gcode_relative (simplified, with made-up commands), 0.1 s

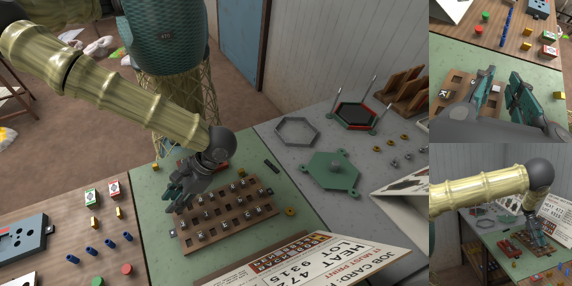R 761 -69 932, 12 -63 -77, -99 -17 -1, 30. Base. Camera 1083 16 1529, -64 9 -76, 22 97 -6

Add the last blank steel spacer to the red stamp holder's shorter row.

G91 G1 X0.3 Y-0.4 Z-3.3
